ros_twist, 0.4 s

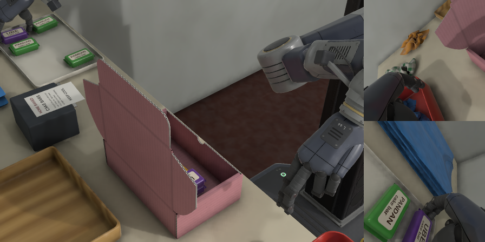R 568 -699 22, -2 -34 -94, 100 -10 2, 73, tips 15 2 124, 24 90 125, 7 91 125, -10 40 66, -22 39 59. L 460 280 183, 0 0 -100, -100 0 0, 96, tips 15 12 123, 23 -106 124, 6 -106 125, -10 -40 66, -22 -39 60. Base. Camera 979 612 846, -45 -59 -67, -79 61 0

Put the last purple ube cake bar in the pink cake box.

right_twist: {linear: {x: -0.001, y: 0.000, z: -0.002}, angular: {x: 0.00, y: 0.00, z: 0.00}}
right_gripper: {position: 0.062}
right_thumb: {thumb_x: 0.000, thumb_y: 0.012, thumb_z: 0.000}
right_index: {index_x: 0.000, index_y: -0.018, index_z: 0.000}
right_middle: {middle_x: 0.000, middle_y: -0.018, middle_z: 0.000}
right_ring: {ring_x: 0.000, ring_y: 0.000, ring_z: 0.000}
right_little: {little_x: 0.000, little_y: 0.000, little_z: 0.000}
left_twist: {linear: {x: 0.000, y: 0.000, z: 0.000}, angular: {x: 0.00, y: 0.00, z: 0.00}}
left_gripper: {position: 0.096}
left_thumb: {thumb_x: 0.000, thumb_y: 0.000, thumb_z: 0.000}
left_index: {index_x: 0.000, index_y: 0.000, index_z: 0.000}
left_middle: {middle_x: 0.000, middle_y: 0.000, middle_z: 0.000}
left_ring: {ring_x: 0.000, ring_y: 0.000, ring_z: 0.000}
left_little: {little_x: 0.000, little_y: 0.000, little_z: 0.000}
cmd_vel: {linear: {x: 0.000, y: 0.000}, angular: {z: 0.000}}
